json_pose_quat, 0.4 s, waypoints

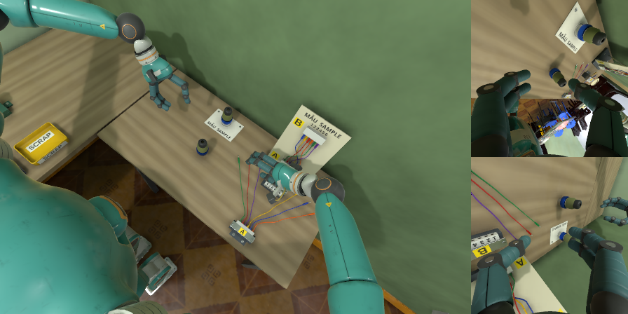R 529 -184 144, 5 71 -70, -11 70 71, 60, tips 0 -39 146, 12 38 147, -12 38 147. L 521 159 147, 4 -55 -83, 58 -67 47, 60, tips 0 39 145, 12 -38 147, -12 -38 146. Camera 235 -237 794, 38 18 -91, 65 -75 12
{"right": {"position": [0.529, -0.184, 0.144], "rotation": [0.046, -0.041, 0.921, 0.386], "gripper": 0.060, "thumb": [0.000, -0.039, 0.146], "index": [0.012, 0.038, 0.147], "middle": [-0.012, 0.038, 0.147]}, "left": {"position": [0.521, 0.159, 0.147], "rotation": [0.280, 0.910, 0.297, -0.071], "gripper": 0.060, "thumb": [0.000, 0.039, 0.145], "index": [0.012, -0.038, 0.147], "middle": [-0.012, -0.038, 0.146]}}

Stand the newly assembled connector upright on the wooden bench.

{"left": {"position": [0.531, 0.218, 0.138], "rotation": [0.367, 0.881, 0.284, -0.091], "thumb": [0.000, 0.038, 0.145]}}
